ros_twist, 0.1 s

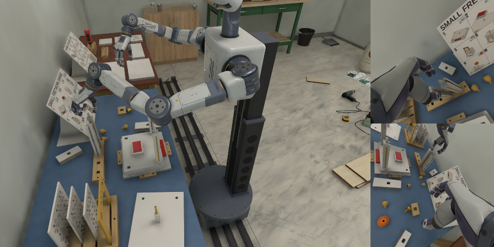R 501 -381 328, 0 0 -100, 65 76 0, 70, tips 16 4 125, 24 90 126, 6 89 125, -10 40 66, -22 39 60. L 709 -28 260, -1 1 -100, -100 0 1, 46, tips 15 -16 124, 23 -77 125, 7 -77 125, -10 -40 66, -21 -39 60. Base. Camera 476 942 895, -18 -76 -63, -97 24 -1

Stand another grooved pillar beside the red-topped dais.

right_twist: {linear: {x: 0.000, y: 0.000, z: 0.000}, angular: {x: 0.00, y: 0.00, z: 0.00}}
right_gripper: {position: 0.070}
right_thumb: {thumb_x: 0.000, thumb_y: 0.000, thumb_z: 0.000}
right_index: {index_x: 0.000, index_y: 0.000, index_z: 0.000}
right_middle: {middle_x: 0.000, middle_y: 0.000, middle_z: 0.000}
right_ring: {ring_x: 0.000, ring_y: 0.000, ring_z: 0.000}
right_little: {little_x: 0.000, little_y: 0.000, little_z: 0.000}
left_twist: {linear: {x: 0.004, y: 0.001, z: -0.002}, angular: {x: 0.00, y: 0.00, z: 0.00}}
left_gripper: {position: 0.046}
left_thumb: {thumb_x: 0.000, thumb_y: 0.000, thumb_z: 0.000}
left_index: {index_x: 0.000, index_y: 0.000, index_z: 0.000}
left_middle: {middle_x: 0.000, middle_y: 0.000, middle_z: 0.000}
left_ring: {ring_x: 0.000, ring_y: 0.000, ring_z: 0.000}
left_little: {little_x: 0.000, little_y: 0.000, little_z: 0.000}
cmd_vel: {linear: {x: 0.000, y: 0.000}, angular: {z: 0.00}}
